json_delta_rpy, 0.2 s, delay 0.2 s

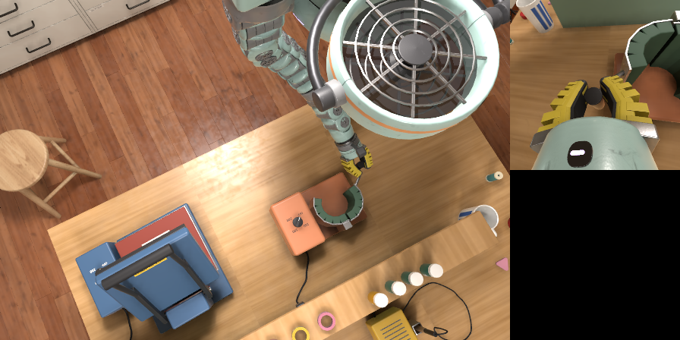R 41 335 124, -18 79 -58, 98 21 -1, 18. Camera 464 416 1337, -10 -18 -98, -89 45 0

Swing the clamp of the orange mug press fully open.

{"arm": {"position": {"x": -2.2, "y": 2.8, "z": -0.3}, "grip": 0.02}}
